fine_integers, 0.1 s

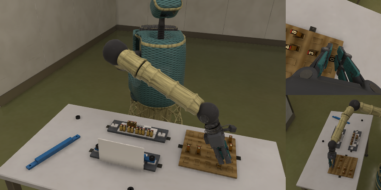R 828 213 951, 14 41 -90, 95 -31 1, 18. Base. Camera 1622 -180 1703, -87 4 -49, 3 100 2
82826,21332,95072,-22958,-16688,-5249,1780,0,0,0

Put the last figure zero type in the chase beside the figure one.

82745,21219,98247,-22960,-16689,-5251,0,4,2,-1
